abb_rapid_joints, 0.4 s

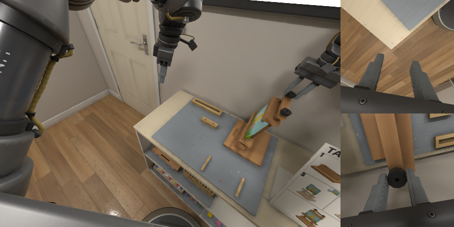R joints 125 40 -123 75 -79 33 150, 597 -394 1070, 9 15 -98, 45 87 17, 29. L joints 133 -8 -140 69 -69 57 -115, 581 114 1106, -4 19 -98, -100 -4 3, 43. Torso joints 685. Camera 129 12 1381, 68 11 -73, 15 -99 0
T_ROB_R: MoveAbsJ [125.3,39.7,-123.4,75.1,-78.5,32.8,150.3], vmax, fine, tool0;
T_ROB_R: g_MoveTo 28.7;
T_ROB_L: MoveAbsJ [132.6,-8.4,-140.1,69.3,-68.9,56.8,-114.6], vmax, fine, tool0;
T_ROB_L: g_MoveTo 42.5;
Set_torso [684.8];

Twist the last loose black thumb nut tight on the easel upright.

T_ROB_R: MoveAbsJ [124.4,40.2,-121.6,74.8,-79.6,31.9,157.6], vmax, fine, tool0;
T_ROB_R: g_MoveTo 43.7;
T_ROB_L: MoveAbsJ [132.6,-8.5,-140.2,69.1,-68.9,57.0,-114.6], vmax, fine, tool0;
